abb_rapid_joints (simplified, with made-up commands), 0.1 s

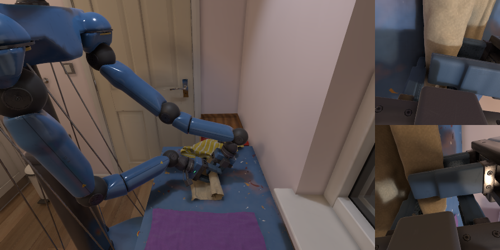R joints -43 4 85 -47 -47 -32, 551 62 861, 86 7 -51, 50 4 86, 56. L joints -11 43 37 8 -109 -74, 542 95 851, -49 -4 -87, -87 -7 50, 35. Torso joints 708. Base. Camera 494 -612 1504, -7 87 -48, 100 6 -5
T_ROB_R: MoveAbsJ [-43.2,4.4,85.1,-47.0,-47.2,-32.1], v10, fine, tool0;
T_ROB_R: g_MoveTo 56.2;
T_ROB_L: MoveAbsJ [-11.1,43.3,37.3,8.1,-109.2,-73.7], v10, fine, tool0;
T_ROB_L: g_MoveTo 35.4;
Set_torso [708.3];
Set_base [0.0,0.0,0.0];

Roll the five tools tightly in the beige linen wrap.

T_ROB_R: MoveAbsJ [-43.7,3.7,86.2,-47.1,-47.7,-32.0], v50, fine, tool0;
T_ROB_R: g_MoveTo 56.1;
T_ROB_L: MoveAbsJ [-11.1,42.9,38.2,8.1,-109.7,-73.7], v40, fine, tool0;
T_ROB_L: g_MoveTo 35.3;
